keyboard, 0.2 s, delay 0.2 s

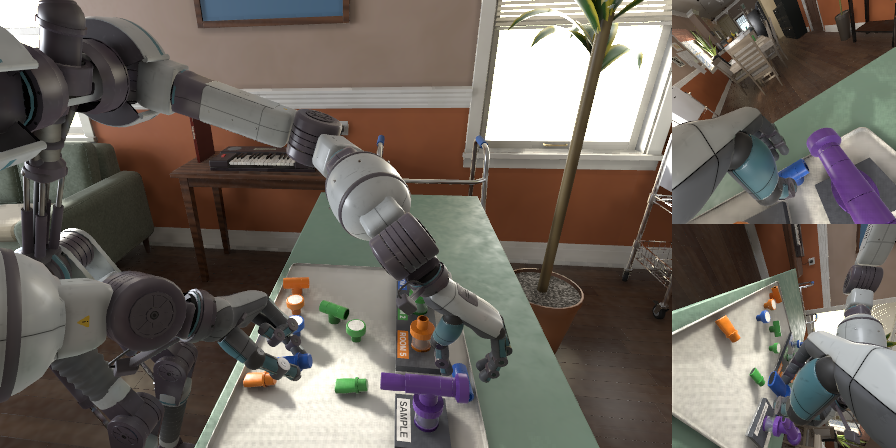R -78 445 460, 69 71 -9, 14 -1 99, 10, tips 21 36 153, 23 78 155, 9 56 79. L 210 520 508, 0 100 0, -99 0 11, 42, tips 21 -27 153, 30 -89 155, 6 -89 154. Base. Camera 592, -1 43 90, 100 3 0

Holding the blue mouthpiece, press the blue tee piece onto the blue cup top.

R> x10 L> f11
